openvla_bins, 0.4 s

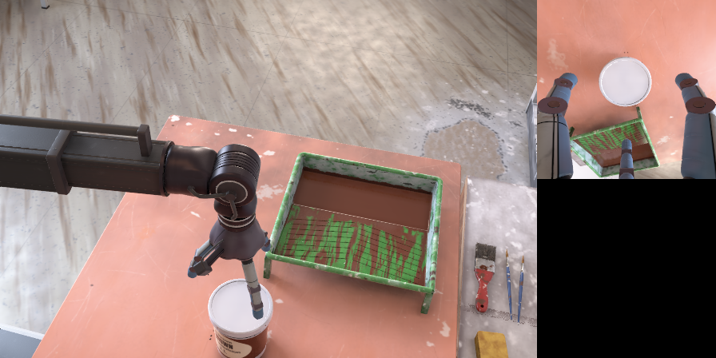R -52 169 1076, -1 71 70, -42 -64 64, 142, tips 0 -82 147, 71 41 147, -71 41 147. Camera 1831, 2 -71 -70

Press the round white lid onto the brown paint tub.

done
